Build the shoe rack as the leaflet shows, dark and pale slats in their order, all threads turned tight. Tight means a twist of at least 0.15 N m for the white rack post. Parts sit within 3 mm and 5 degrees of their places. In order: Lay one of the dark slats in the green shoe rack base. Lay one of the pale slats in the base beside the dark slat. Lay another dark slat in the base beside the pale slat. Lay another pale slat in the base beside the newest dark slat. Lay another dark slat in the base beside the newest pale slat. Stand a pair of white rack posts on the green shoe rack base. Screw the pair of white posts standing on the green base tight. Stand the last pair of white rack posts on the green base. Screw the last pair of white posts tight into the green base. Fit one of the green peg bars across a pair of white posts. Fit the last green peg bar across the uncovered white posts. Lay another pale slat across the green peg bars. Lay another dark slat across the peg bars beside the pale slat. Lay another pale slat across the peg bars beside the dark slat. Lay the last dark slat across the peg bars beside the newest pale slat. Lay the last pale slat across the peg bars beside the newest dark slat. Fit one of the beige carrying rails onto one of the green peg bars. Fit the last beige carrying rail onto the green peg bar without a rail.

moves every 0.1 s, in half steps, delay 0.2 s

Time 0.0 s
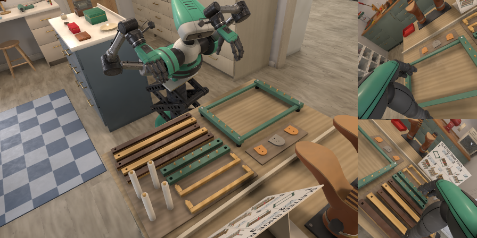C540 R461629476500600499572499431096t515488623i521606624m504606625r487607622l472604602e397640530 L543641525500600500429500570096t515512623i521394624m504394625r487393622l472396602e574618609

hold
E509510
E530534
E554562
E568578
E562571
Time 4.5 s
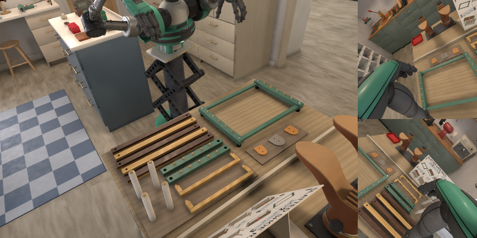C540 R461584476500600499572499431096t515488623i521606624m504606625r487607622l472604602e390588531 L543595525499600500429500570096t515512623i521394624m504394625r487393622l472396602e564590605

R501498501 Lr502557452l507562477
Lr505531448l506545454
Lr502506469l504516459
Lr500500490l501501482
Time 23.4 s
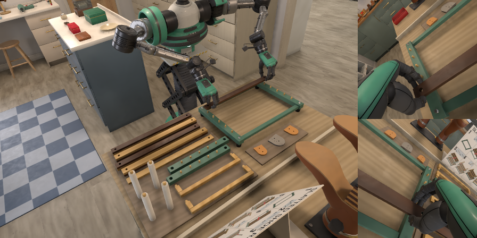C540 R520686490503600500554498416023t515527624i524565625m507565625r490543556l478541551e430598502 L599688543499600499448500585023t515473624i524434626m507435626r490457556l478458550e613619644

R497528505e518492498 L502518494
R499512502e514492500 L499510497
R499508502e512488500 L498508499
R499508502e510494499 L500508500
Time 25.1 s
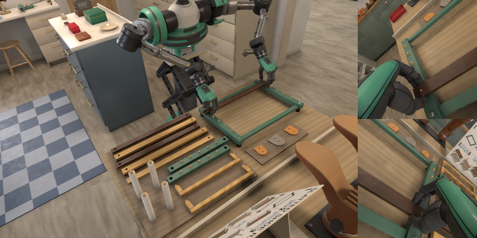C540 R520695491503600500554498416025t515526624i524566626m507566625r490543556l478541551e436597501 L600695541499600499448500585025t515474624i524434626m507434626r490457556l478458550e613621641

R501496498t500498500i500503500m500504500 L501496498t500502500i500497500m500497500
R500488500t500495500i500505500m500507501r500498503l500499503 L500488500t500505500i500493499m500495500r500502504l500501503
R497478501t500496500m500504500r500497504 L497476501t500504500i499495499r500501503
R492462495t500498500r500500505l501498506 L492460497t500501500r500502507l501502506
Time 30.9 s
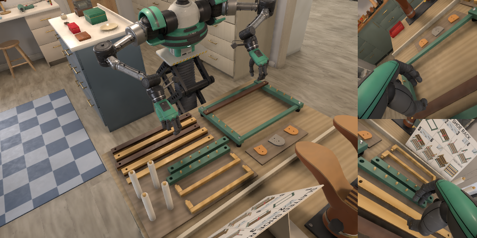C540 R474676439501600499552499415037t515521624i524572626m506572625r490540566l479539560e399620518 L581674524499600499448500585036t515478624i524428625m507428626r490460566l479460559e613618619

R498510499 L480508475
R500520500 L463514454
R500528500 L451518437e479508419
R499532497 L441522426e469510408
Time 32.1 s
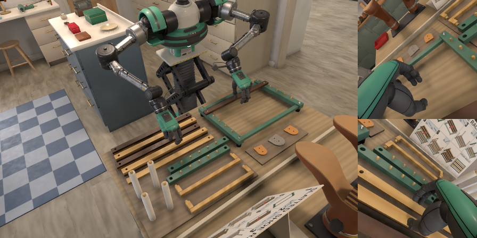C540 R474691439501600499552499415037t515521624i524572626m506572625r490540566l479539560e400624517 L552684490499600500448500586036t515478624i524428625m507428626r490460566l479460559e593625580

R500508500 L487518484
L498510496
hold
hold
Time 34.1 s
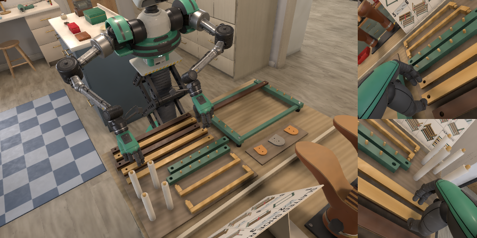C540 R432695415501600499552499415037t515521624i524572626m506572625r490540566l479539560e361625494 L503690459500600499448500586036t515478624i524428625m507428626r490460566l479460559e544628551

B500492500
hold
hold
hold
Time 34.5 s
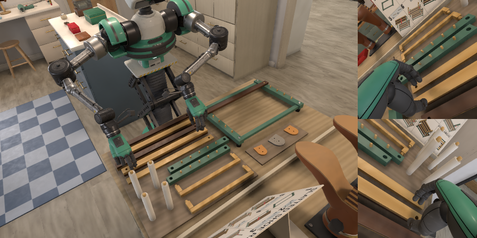C540 R427695412501600499552499415037t515521624i524572626m506572625r490540566l479539560e354625490 L497690456500600499448501586036t515478624i524428625m507428626r490460566l479460559e536628547

hold
hold
hold
hold
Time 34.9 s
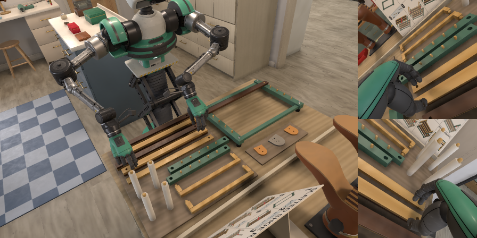C540 R427695413501600499552499415037t515521624i524572626m506572625r490540566l479539560e354625490 L498690456499600499448500586036t515478624i524428625m507428626r490460566l479460559e537628547

hold
R502494501 L502504501
R503490502 L502510501
R504492501 L503518502
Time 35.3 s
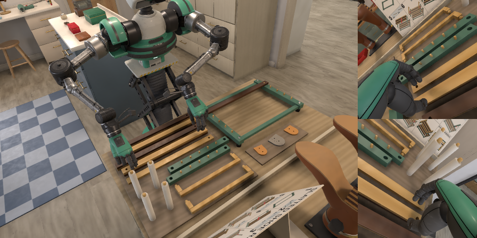C540 R427695413501600499552499415037t515521624i524572626m506572625r490540566l479539560e354625490 L498690456499600499448500586036t515478624i524428625m507428626r490460566l479460559e536628547

R504498501 L503520502
R503504502 L503518502
R502508501 L500512500
hold
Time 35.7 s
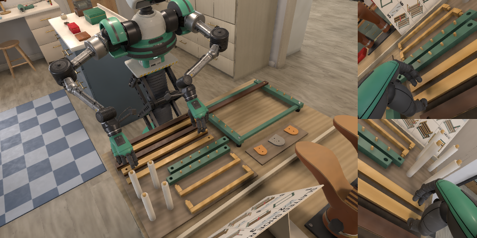C540 R428694413501600499552499415037t515521624i524572626m506572625r490540566l479539560e354625490 L499694457499600499448500586036t515478624i524428625m507428626r490460566l479460559e536630547

hold
hold
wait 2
R497514501 L502512501
R497528501 L503526502
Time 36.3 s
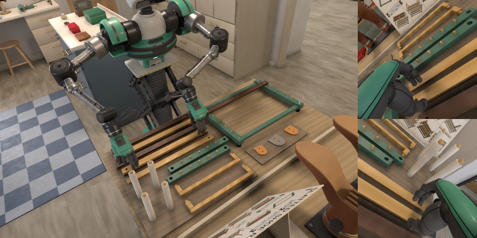C540 R428695413501600499552499415037t515521624i524572626m506572625r490540566l479539560e355625490 L499695456499600499448500586036t515478624i524428625m507428626r490460566l479460559e536630547

R499532502 L502530501
R502528501 L499528502
R500522500 L499522502
R499516502 L500514500
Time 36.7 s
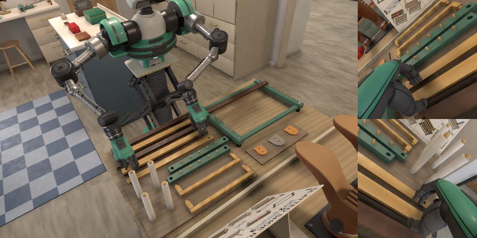C540 R428700413501600499552499415037t515521624i524572626m506572625r490540566l479539560e355626490 L499700457499600499448500586036t515478624i524428625m507428626r490460566l479460559e535633547

L500506500
hold
hold
Rt500503500i500496500m500498500 Lt500497500i500502500m500504499
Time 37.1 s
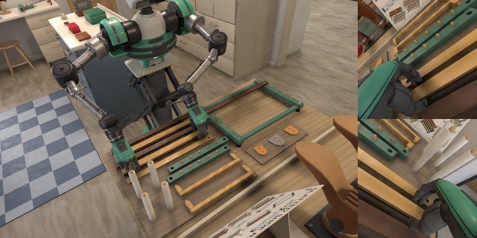C540 R428703413501600499552499415036t515521624i524572626m506572625r490540566l479539560e356628489 L499703457499600499448500586036t515478624i524428625m507428626r490460566l479460559e535634548

Rt500505500i500494500m500496500 Lt500495500i500504500m500506499
Rt500505500i500494500m500496500 Lt500495500i500504500
Rt500505500i500494500m500496500 Lt500495500i500504500m500504500
Rt500505500i500494500m500496500 Lt500499500i500504500m500504500
Rt500500499i500499499m500496500 Lt500501500i500504500m500499500
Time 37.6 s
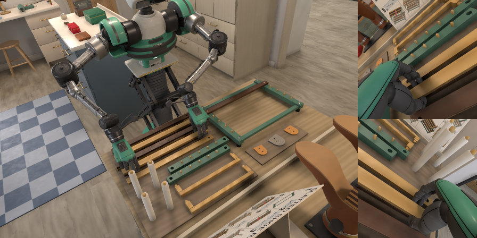C540 R428703413501600499552499415027t515525625i524567626m506568625r490540566l479539560e356628489 L499703457499600499448500586027t515474625i524432625m507433625r490460566l479460559e535634548

R500500500t500499499m500495500 Lt500496499i500501500m500501500
Rt500507499i499495499m500499500 Lt501488497i500502499m499503499r500500498l500500499
Rt501515497i499491498m500498498r500500498l500500498 Lt502482495i499505498m499507497r500500497l500500497
Rt502521495i499489498m500495497r500500497 Lt502482495i499508498m499508497r500500497
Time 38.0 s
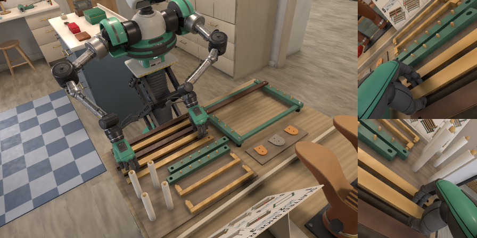C540 R428703413501600499552499415026t515524624i524565625m506564625r490540566l479539560e356628489 L499703457499600499448500586025t515474624i524434626m507433625r490460566l479461559e535634548

R500498500i499489497m499493497r500500497l501500497 L500498500m500509497r500500497l501500498
R500488500i498488497r500500497 L499488502r500500497l501499498
R501476503r500500497l501500498 L499476502r500500497l501499498e507484500
R508458510r500500497l500500498 L506460509r500500497l500500498e518474505
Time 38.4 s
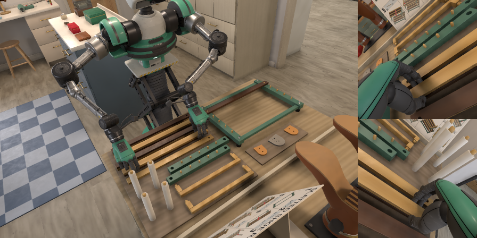C540 R428703413501600499552499415023t515527624i524565626m506565625r490540563l479539557e356628489 L499703457499600499448500586023t515472624i524434625m506434625r490460562l479460556e535634548

R521446519 L518450519r500500497l500500498
R543444533500498500500m500494498r500500497l500500498 L539448532
R561452545 L557452544r500499498l500499498
R575466554l500501498 L571466556502500501500
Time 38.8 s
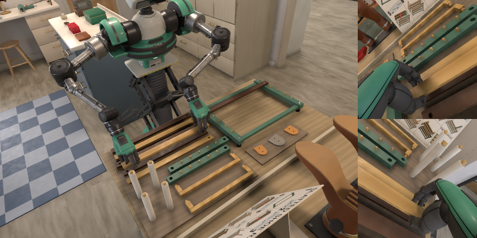C540 R431694415501600499552498415023t515527625i524564626m506565625r491540560l479540555e354625490 L502694459499600499448501586023t515472624i524434625m507434625r490460559l479460553e539630549

R581478558r499501498l500501498 L579478559e559480570
R584490562 L582490561r499499499l500499499e554482574
R585496563 L582496561e549486578
R585502563r500502499l500501499e550518475 L584500562e543490581
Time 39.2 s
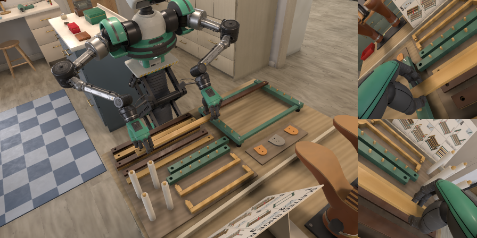C540 R447687427501600499552498415023t514527624i524564626m506565625r490540557l479541552e358626488 L518687471499600499448501585023t515472624i524434625m507434625r490459557l479459552e552626561

R585500563e557518475 L584500562t501484496r500498499e536490583
R585498563499498502500e563520477 L584500562e529490584
R585502563e569524478 L583500564e525490583
R587500561e574524482 L583500564501500498500e518490581
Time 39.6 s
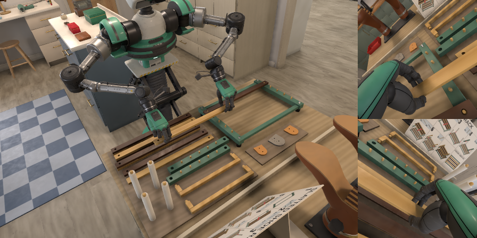C540 R466687440501600499552499415023t514527624i524564626m506565625r490542556l478542551e368630482 L536687483500600499448501585023t515472624i524434625m507434625r490458556l478458551e562623579

R585500563e576522485 L583502564e512490580
R585498563e583520490 L584500562
R585500563e585518494 L583500564
R587500561 L583500564500498500500
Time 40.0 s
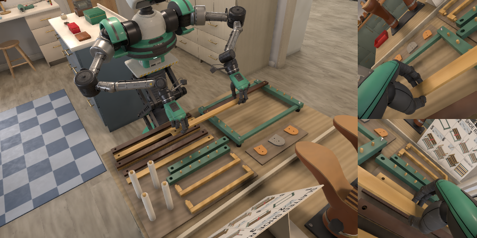C540 R484687453500600498553499415023t514527624i524564626m506565625r490542556l478542551e383635478 L555687496501600499448501585023t515472624i524434625m507434625r490457556l478458551e566621597

R587500561 L584500562
R585500563 L584500562
R585500563e593508515 L584500562
R585500563500498500500e592502520 L583500564
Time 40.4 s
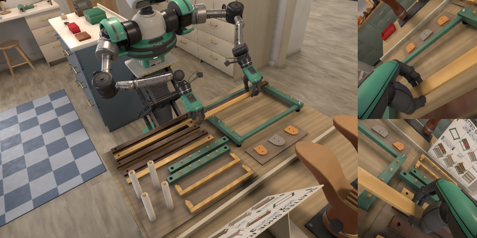C540 R503687465500600499553499415023t514527624i524564626m506565625r490542556l478542551e402639477 L574687509501600499447501585023t515472624i524434625m507434625r490457556l478458551e567619612

R583498559e590502528 L579502561
R571504552i498487496r500501500e576504530 L569504552499500502500
R556510542e561504528 L555508541
R536512526 L533512526
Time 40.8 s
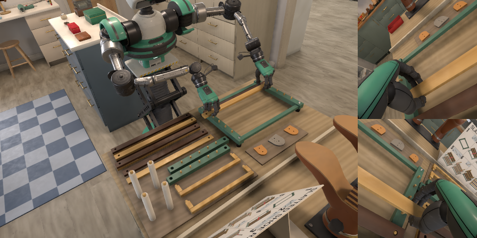C540 R521687478500600499553499415023t514527624i524564626m506565625r490542556l478542551e422640481 L592688522501600499447501585023t515472624i524434625m507434625r490457556l478458551e564617624

R517508511 L514512512
R505506503
hold
L498500499
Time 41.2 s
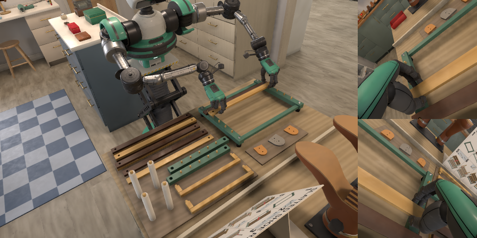C540 R528689482500600499553499415023t514527625i523564626m506565625r490543556l478542551e430641486 L599690527500600499447501585023t515472624i524434625m507434625r490457556l478458551e564617627

hold
R499500502
R496506502 L498506499
R496514502 L497512501
R499514502 L499514502
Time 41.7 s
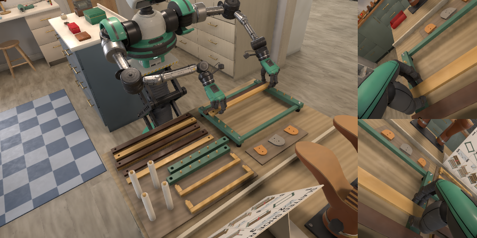C540 R528690483500600499553499415023t514527625i523564626m506565625r490543556l478542551e431641486 L599690527500600499447501585023t515472624i524434625m507434625r490457556l478458551e564617627

R499510502 L500512500
R499510502 L500510500
R500510500 L499510502
R500510500 L499510502
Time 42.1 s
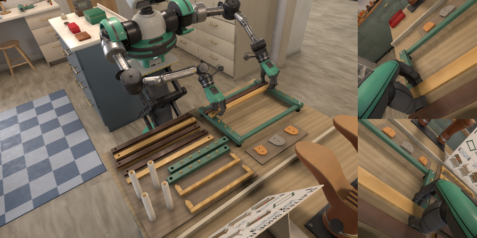C540 R528693483500600499553499415023t514527625i523564626m506565625r490543556l478542551e430642486 L599693527500600499447501585023t515472624i524434625m507434625r490457556l478458551e564618626

R499512502 L500508500
L500504500
hold
hold
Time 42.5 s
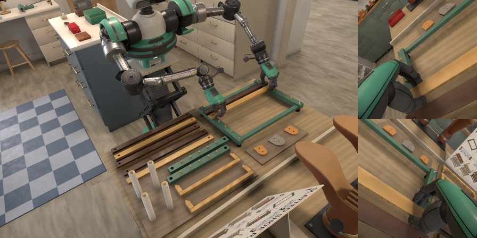C540 R528695483500600499553499415023t514527625i523564626m506565625r490543556l478542551e430643487 L599695527500600499447501585023t515472624i524434625m507434625r490457556l478458551e564618626

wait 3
L497498501
hold
hold
R499500502t502514497i499490497m500496499 Lt502488497i499506498m500506498
R499502502t501505499i500496499m500499500 L498500499t501496499i500502499m500502499
R500502500t500499500i500501500m500501500 Lt500501500i500499500m500499500
Rt500499500i500501500 L500500500t500501500i500499500m500499500
R501498498t500498500i499502500m500502500 L501498498t500501500i500498500m500498500
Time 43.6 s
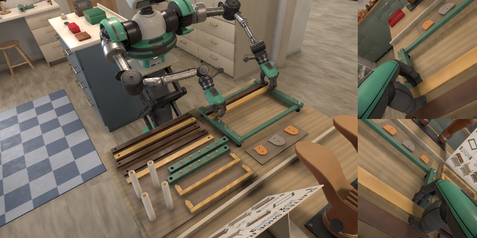C540 R528696483500600499553499415024t514526625i524565626m506565625r490543556l478542551e430644487 L598695527500600499447501585024t515473624i524434625m507434625r490457556l478458551e564618626

R501494498t500498500i500502500m500502500 L501496498t500502500i500497500m500498500
R500486500t500495500i500506500m500506500r500499501l500499501 L500486500t500505500i500495500m500495500r500501501l500501501
R496476499i500506500m500504500r500498504l501498503 L496476502t500504500m500496500r500501502l500500503
R486466493t501498500i500504499m500503500l500498505 L486464496i500498500r500502506l500501504
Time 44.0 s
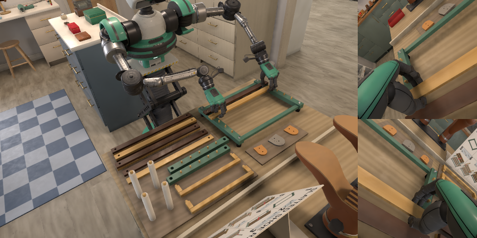C540 R528695483500600499553499415029t514524625i523567626m506568625r490543556l478542551e430644487 L599695527500600499447501585028t515475624i524431625m507431625r490457556l478458551e564619626

R474462485r500499507l500499503 L474460485r500501504l501503504
R451472473t501501500l500500502e452484471 L450470470r500503504l501502505
R431486460r500500504l501500502 L430484457r500502503
R416498450r500500502 L417492448r500501503l500500502
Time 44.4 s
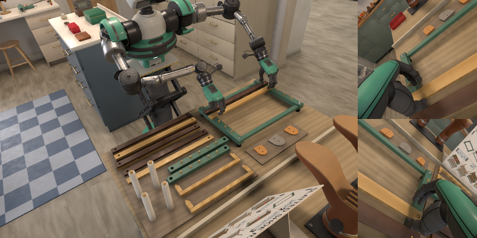C540 R525689482500600499553499415037t515520625i523573625m506572625r490540561l478539555e427642484 L596689526500600499447501585036t514479624i524428625m507428625r490459561l478460555e564617627

R411502446l500500502 L412498445l500500502e511502457
R411504446l500500502 L411500446e512498448
R411504446 L411498446r500499501e511504447
R410506448l500500502 L411500446r500499501e509510439
